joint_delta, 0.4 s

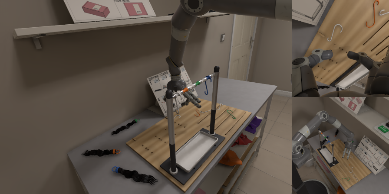R joints 0 69 -37 85 37 53 94, 600 -254 123, -4 1 -100, -96 -26 4, 37, tips 0 -31 158, 30 125 157, 0 29 160, -30 123 159. Torso joints 990. Base. Camera 314 541 588, 49 -76 -42, -86 -49 -12

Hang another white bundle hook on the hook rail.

R540604482391552514631499t500500500i500500501m500500500r500503496 B500500500
